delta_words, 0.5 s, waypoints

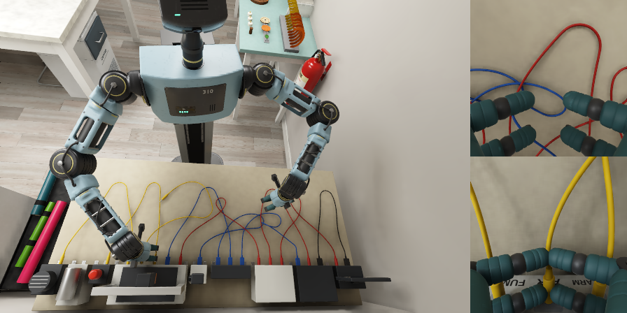R -235 958 42, 0 100 -6, 100 0 0, 0, tips 19 -6 108, 19 6 108, -19 9 107, -19 -9 107. L 285 882 242, 0 100 0, 94 0 34, 22, tips 19 19 109, 19 -19 109, -19 -19 109, -19 19 109. Base. Camera 984, 11 88 46, 99 -13 0

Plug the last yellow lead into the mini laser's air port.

R down 1 tipaway 0t500502499i500497498m500499500r500502500 L down 1 near 2 tipaway 0 close 1t500499500i500500500m500500500r500500500 B500500500
